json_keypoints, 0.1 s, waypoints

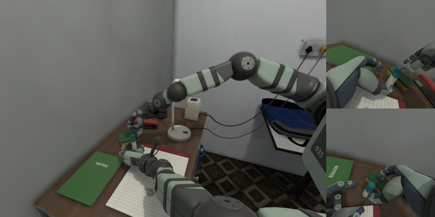R 714 -55 102, 18 33 -93, 87 -49 -1, 51, tips 13 7 104, 20 70 105, 5 71 105, -8 34 54. L 696 -7 58, 47 -82 -32, -86 -50 2, 52, tips 13 -6 105, 20 -71 105, 5 -71 105, -9 -34 55. Camera 409 380 497, 32 -82 -48, -93 -37 0
{"right": {"points": [693.0, -94.8, 212.8, 683.5, -37.5, 102.0, 744.8, -72.3, 101.2], "thumb": [13.0, 7.4, 104.1], "index": [20.1, 70.5, 105.1], "middle": [5.4, 70.7, 104.9], "ring": [-8.4, 33.6, 54.5]}, "left": {"points": [639.5, 91.5, 96.4, 664.7, -25.2, 58.5, 727.0, 11.1, 56.8], "thumb": [12.9, -6.2, 104.6], "index": [19.8, -71.0, 105.5], "middle": [4.9, -70.8, 105.1], "ring": [-8.7, -34.0, 54.8]}}

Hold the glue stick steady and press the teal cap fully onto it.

{"right": {"points": [670.1, -140.2, 214.0, 659.7, -81.6, 103.8, 722.5, -117.2, 102.6], "thumb": [12.7, 7.1, 103.8], "index": [19.8, 70.3, 105.2], "middle": [5.5, 71.1, 105.0], "ring": [-8.4, 33.4, 54.5]}, "left": {"points": [593.3, 126.3, 135.0, 618.2, 9.8, 96.2, 680.7, 46.0, 94.9], "thumb": [13.1, -7.3, 104.6], "index": [20.2, -71.4, 105.5], "middle": [4.8, -71.4, 105.1], "ring": [-8.7, -34.1, 55.3]}}
